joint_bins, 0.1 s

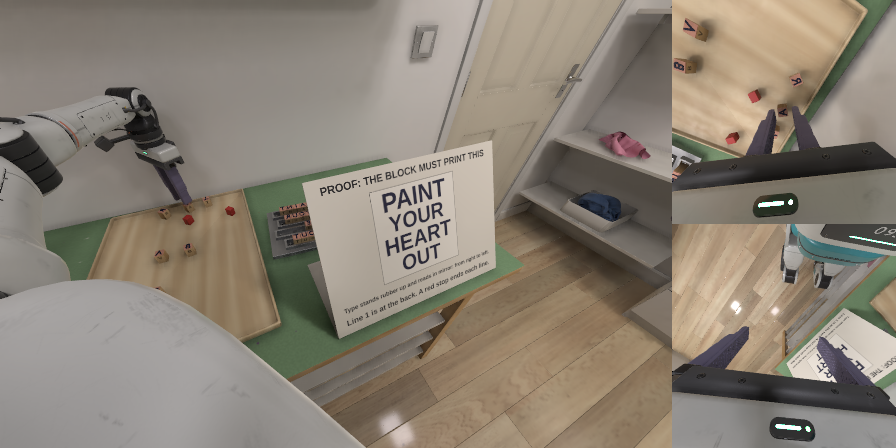R joints 155 31 -114 94 -36 101 -123, 343 -146 377, 0 0 -100, 0 100 0, 128. L joints 104 80 -109 43 -85 88 147, 348 742 58, 1 0 -100, -7 100 0, 31. Torso joints 289. Base. Head 34 43. Camera 139 46 464, 61 41 -68, 56 -83 0

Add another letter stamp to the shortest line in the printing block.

128 128 128 128 128 128 128 255 128 127 128 128 128 128 128 61 128 128 128 128 128 128
